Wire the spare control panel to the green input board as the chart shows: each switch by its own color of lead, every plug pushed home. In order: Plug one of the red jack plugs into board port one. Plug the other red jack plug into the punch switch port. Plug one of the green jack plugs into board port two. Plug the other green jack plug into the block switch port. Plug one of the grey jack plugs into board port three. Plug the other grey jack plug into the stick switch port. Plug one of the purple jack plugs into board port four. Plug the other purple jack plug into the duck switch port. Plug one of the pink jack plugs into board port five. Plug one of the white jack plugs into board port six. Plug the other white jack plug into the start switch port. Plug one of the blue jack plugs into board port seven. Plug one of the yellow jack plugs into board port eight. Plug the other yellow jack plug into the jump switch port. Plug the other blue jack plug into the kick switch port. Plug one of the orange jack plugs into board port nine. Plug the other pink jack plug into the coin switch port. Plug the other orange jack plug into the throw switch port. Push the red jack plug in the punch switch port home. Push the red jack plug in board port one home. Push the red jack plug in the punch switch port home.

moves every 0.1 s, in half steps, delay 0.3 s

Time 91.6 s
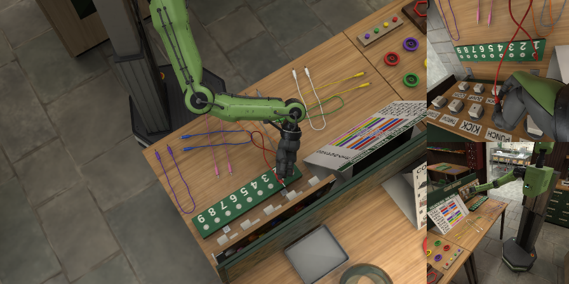C569 R528866360485499401499600499001t517535607i518557608m507545562r490544555e469833417

Rt501509496i502492496r500500501
Rt501510495i502491495
hold
Ri501490495r500500499
hold
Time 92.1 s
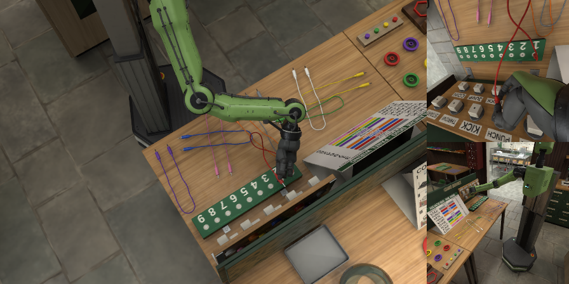C569 R528866360485499401500600499001t517535607i519557608m507545563r490543556e469833417

hold
hold
R506502494502504498500
R509502487506506498500
R511502485506506498500
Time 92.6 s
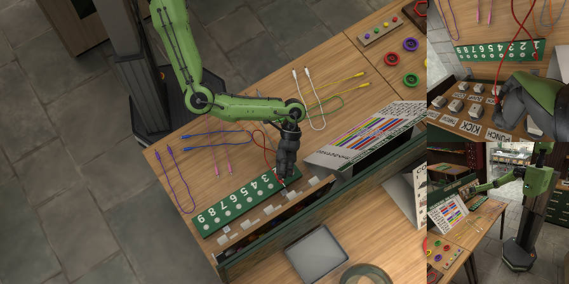C569 R528866359485499401500600499001t517535607i518557608m507545563r490543556e469833417

R511500485
R509500487502500498500
R505498492
R506498494
R505500492500500498500
